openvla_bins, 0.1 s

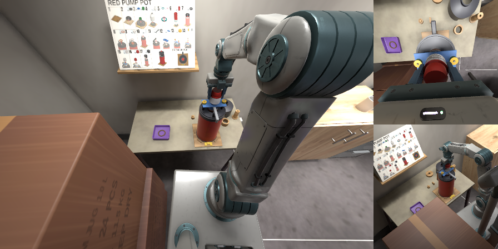R 149 -146 644, 0 59 81, 100 -5 4, 57. Base. Head 2 54. Camera 1512, 0 -58 -81

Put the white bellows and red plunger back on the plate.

128 128 129 128 128 128 125 128 128 128 128 128
